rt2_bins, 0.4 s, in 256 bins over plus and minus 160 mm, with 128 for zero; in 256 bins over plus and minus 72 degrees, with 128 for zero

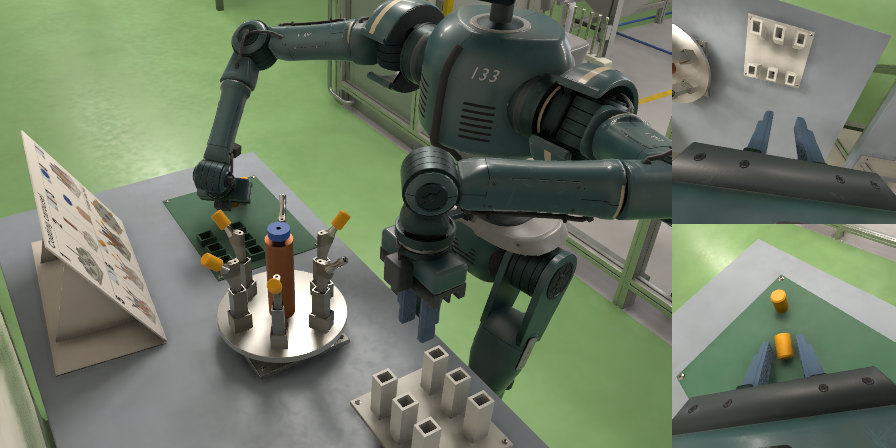R 316 -466 20, -49 -50 -71, -72 70 0, 34. L 471 299 293, 0 1 -100, 11 99 1, 31. Base. Camera 945 751 895, -50 -65 -57, -80 60 1

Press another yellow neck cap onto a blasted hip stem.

0 128 128 128 128 128 128 250 128 128 128 128 128 128 184 128 128 128
